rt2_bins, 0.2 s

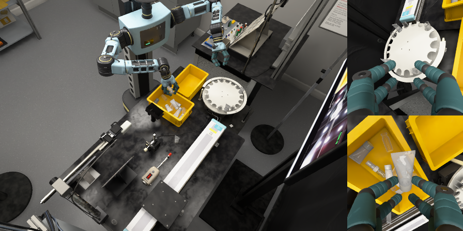R 482 -111 952, 24 16 -96, 27 94 22, 21, tips 18 -18 131, 19 18 131, -19 14 130, -19 -14 130. L 529 250 1034, 69 -23 -68, -69 -47 -54, 32, tips 19 24 131, 19 -24 131, -19 -24 131, -19 24 131. Base. Camera 1170 -691 2110, -40 35 -85, 60 80 5

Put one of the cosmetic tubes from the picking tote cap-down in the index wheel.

0 138 142 136 134 146 108 242 128 129 128 128 126 128 128 126 128 128 130 128 127 118 130 178 115 80 178 128 128 128 128 128 128 128 128 128 128 128 128 128 128 128
